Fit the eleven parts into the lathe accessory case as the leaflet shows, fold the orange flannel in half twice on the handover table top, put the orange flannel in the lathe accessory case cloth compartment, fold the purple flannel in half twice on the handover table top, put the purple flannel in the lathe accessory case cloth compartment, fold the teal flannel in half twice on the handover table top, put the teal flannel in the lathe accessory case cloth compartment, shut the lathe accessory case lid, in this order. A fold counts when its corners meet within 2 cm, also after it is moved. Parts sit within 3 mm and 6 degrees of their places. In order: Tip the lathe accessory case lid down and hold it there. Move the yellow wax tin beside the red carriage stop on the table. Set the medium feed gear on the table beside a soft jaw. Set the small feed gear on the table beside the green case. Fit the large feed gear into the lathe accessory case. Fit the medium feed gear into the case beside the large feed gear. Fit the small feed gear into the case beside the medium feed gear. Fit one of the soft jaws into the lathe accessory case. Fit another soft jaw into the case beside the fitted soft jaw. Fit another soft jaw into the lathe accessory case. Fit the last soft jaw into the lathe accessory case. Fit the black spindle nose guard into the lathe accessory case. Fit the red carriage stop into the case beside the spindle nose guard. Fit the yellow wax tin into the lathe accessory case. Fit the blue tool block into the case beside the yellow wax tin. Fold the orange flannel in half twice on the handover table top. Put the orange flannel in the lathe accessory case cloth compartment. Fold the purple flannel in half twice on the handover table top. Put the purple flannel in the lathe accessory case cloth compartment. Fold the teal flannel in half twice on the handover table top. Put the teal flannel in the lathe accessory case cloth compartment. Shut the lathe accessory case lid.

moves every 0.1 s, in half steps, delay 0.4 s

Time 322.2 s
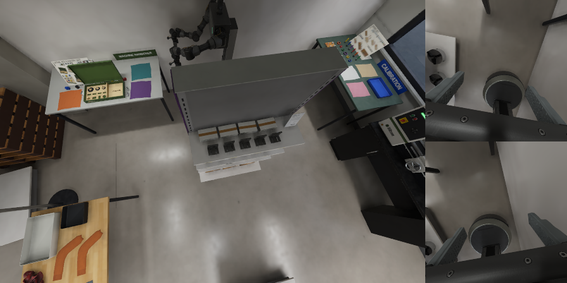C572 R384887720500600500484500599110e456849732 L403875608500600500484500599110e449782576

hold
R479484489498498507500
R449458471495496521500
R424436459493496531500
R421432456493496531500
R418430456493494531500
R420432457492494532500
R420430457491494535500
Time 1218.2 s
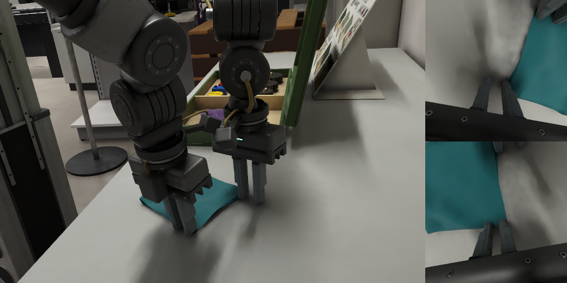C524 R481588366509599511580500440013e447477322 L508588383501600497420503560020e503479432

R502478501500498500504e507482494 L499490502
R500474504501500498500e506478492 L498478504
R495472511503500499507 L495470507500498500504
R492474514503500499500 L492466509497500501500
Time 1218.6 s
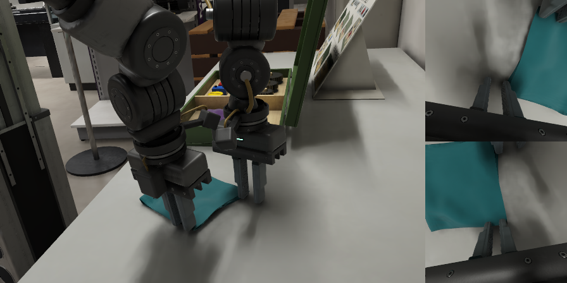C524 R481586366509599511580500440013e447476321 L508588383501600497420503560020e503479432

R490476518503500499506 L486468513497500503509
R487482525501500498500 L476476525497502503500
R485490530501500498507 L466484533497502503505
R482496536502502496500 L458492541497502503500
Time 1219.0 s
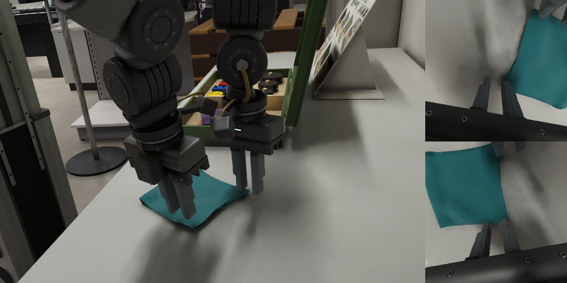C524 R480580367509599512580500440020e448472319 L507583384501600497420503560020e506476434

R480498537500502496506 L457494545497502503506e523498538
R477498538 L454494546497502503500
R479496534501500498507 L456494542497502503505
R481496535502502496500 L453496543497502503500
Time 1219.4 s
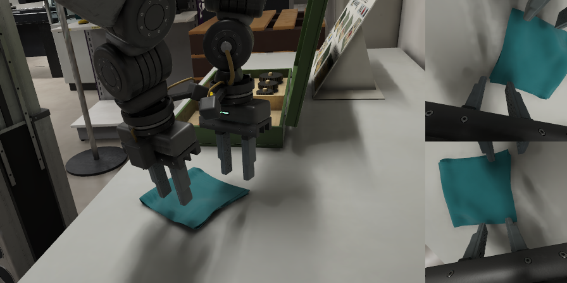C524 R477577372511599513580499440033e448471319 L502578389499600494420503560034e512474441

R481498533 L457496540497504503500
R488500523e508504512 L471496527
hold
R500500500
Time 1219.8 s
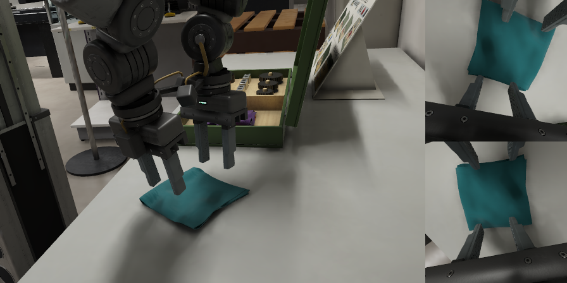C524 R473577380513598513580497439046e449473321 L492577398498600491421503561045e516474449

hold
R500500500501500498500
hold
hold
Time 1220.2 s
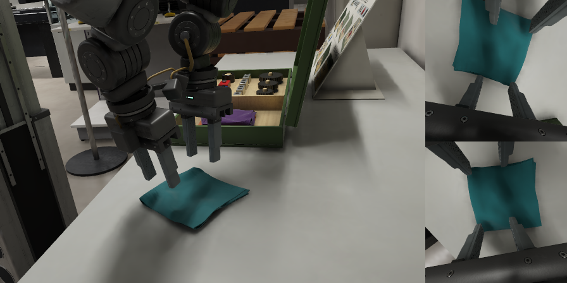C524 R471577384514598513579497439046e450475323 L488577403497599490422504563045e518475454

hold
hold
hold
hold
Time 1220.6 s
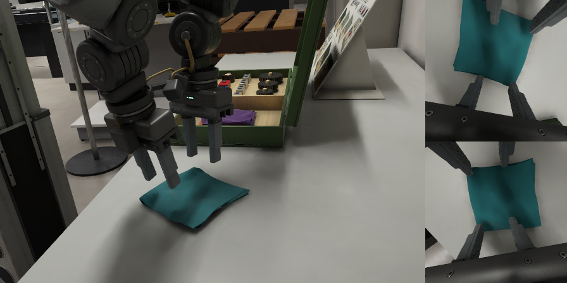C524 R471577384515598513579496439046e449475323 L488577402496599490422503563045e518475454

hold
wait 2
R491504505497502501500 L488506503497500501503
R481508509495504502504 L478512506497502501505
R477508514494504504500 L470516509497502501500
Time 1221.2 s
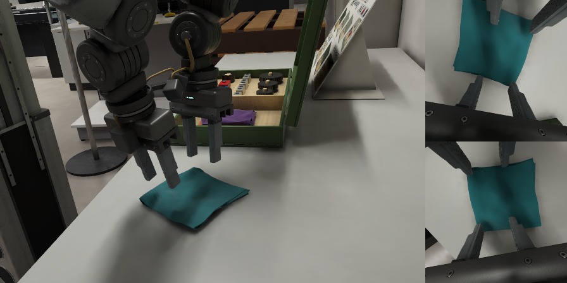C524 R471577384515598513579496439046e449475323 L488577402496599490422503563045e518475454

R477508514495504502506 L470514509497502501500
R477508512495504502500 L470514509497502501500
R477510512497504503500 L473516508497504501500
R488510508 L482520506e492512499
R495512502499502502500 L494524504
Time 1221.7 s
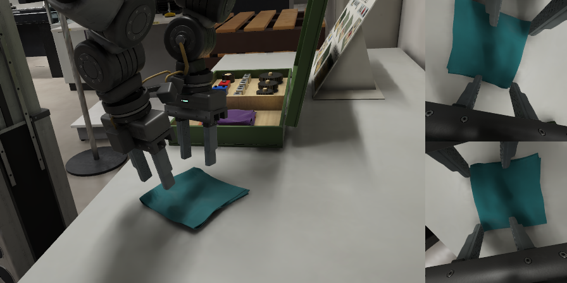C524 R469578385514598511578496438046e450476325 L485578403496599489423504563050e517478455

R500512500 L500522500
R500512500 L500520500
R500512500 L500514500
R500512500 L500512500
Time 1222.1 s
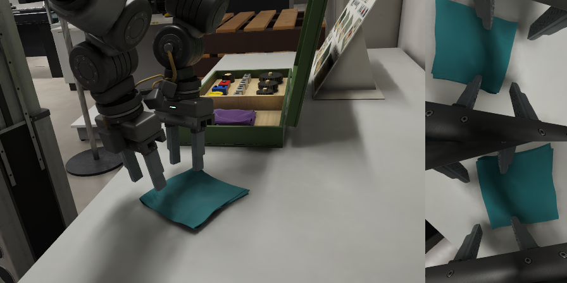C524 R464580388512599508576496436052e450479328 L479582405495599487424504565050e515481456

R498512499 L500510500
R500514500 L500508500
R500516500
R500516500e501504507 L498504499
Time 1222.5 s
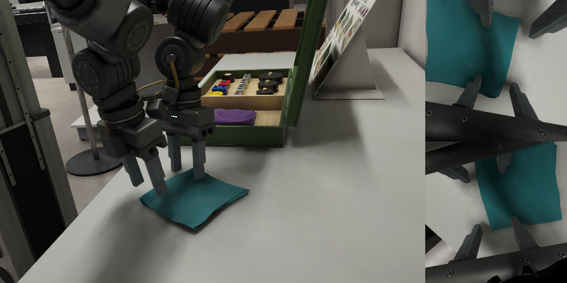C524 R464582387512599507576496435052e450481329 L479586405495599487424504565050e514483456

R500514500
R501512498
R500512500
R500508500
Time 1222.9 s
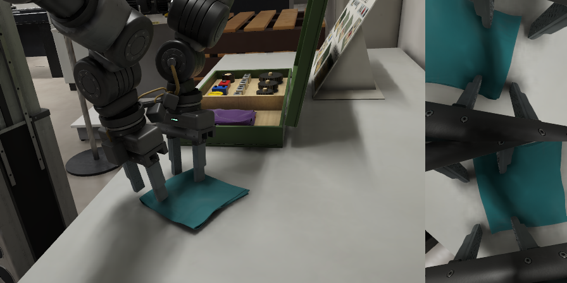C524 R464585388512599507576496435052e449483330 L479587405495599487424505565050e514484456

R500504500
hold
hold
R501504498499500502495 L501504498501500503496
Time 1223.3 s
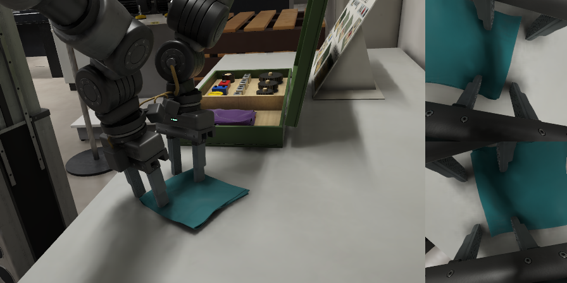C524 R464588387512599507576496435052e449484330 L479588405495599487424505565050e513484455

R503504497501500503490 L503502497503500503492
R504504495 L504502495
R504504495502500501494 L504504495502500501492
R505504493 L504504495500500500500
R504506495500500500495 L505504498500500500494
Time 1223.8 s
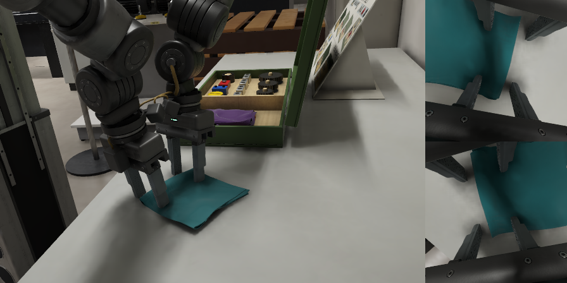C524 R464588388512599507576496435052e449484331 L479588405495599487424505565050e513484455

R505506493 L506504496
R504506495500500500497 L505504498500500500497
R507506494 L506504496
R504506495500500500495 L505504498500500500496
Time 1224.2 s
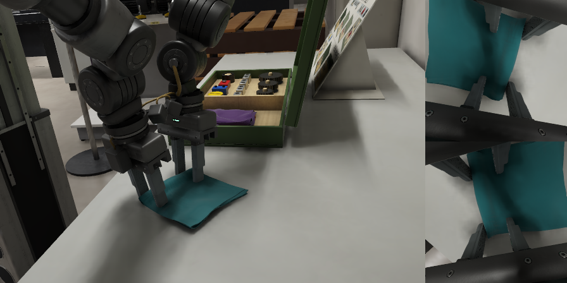C524 R465588387511599508576496435037e449483330 L480587404495599488424504565037e513484455

R504506495498500499500 L506504496
R504506495498500499495 L505504498498500499496
R504506495 L506504496
R504506495 L505504498
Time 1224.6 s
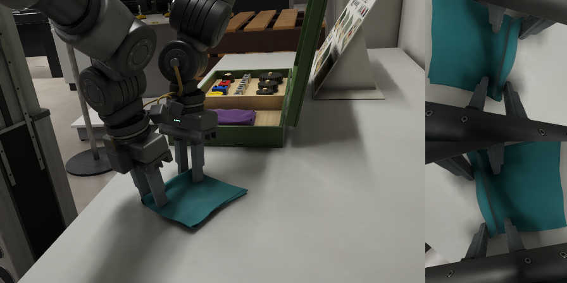C524 R466588386512599507576496435029e449483330 L481587403495599487424505565028e513484454

hold
hold
hold
R504506495499500497496 L505504498501500498496
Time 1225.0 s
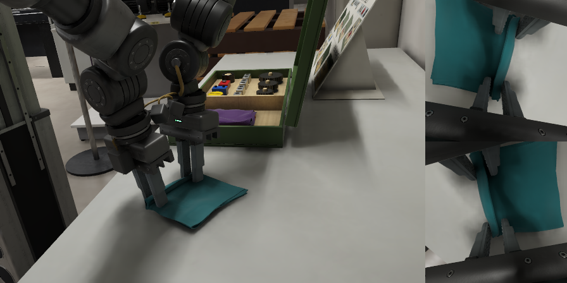C524 R467588386513599506576494435020e449483330 L481587402496599486424506565020e513484455

R504506495499500497491 L507504499499500497490
R504506495 L508504497499500497490
R502506494498500499497
R502506494 L507506499499500497500
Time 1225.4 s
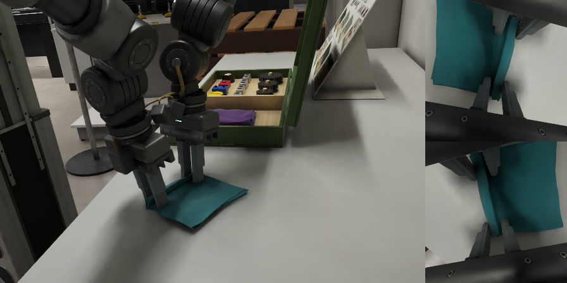C524 R467588385513599506576494435020e449483330 L481587402496599486424506565020e513484455

R502506494496500498494 L507504499497500497494
R503506493498500499494 L507504499499498497494
R503506493 L507508499
L507508499500500500500
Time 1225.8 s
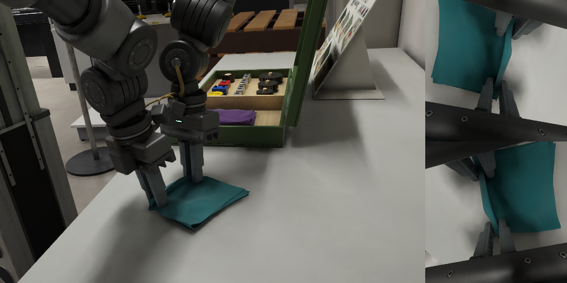C524 R468588385515599505576492435012e449483330 L482587402497599486424507565012e513483454

R501506494498500499500
R501506494
hold
hold
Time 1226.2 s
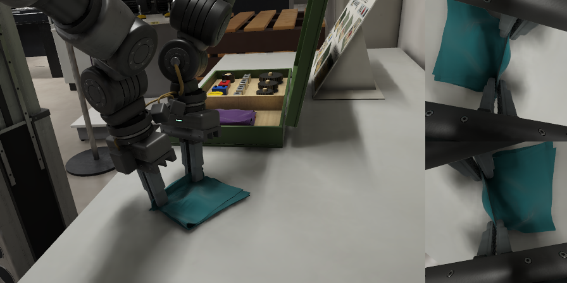C524 R468588385515599505576491435005e449483330 L482587401498599484424509564007e513483455

L506504502
L506498502504500502506
L506498501
L504500502504500502520
L501496498503500503500
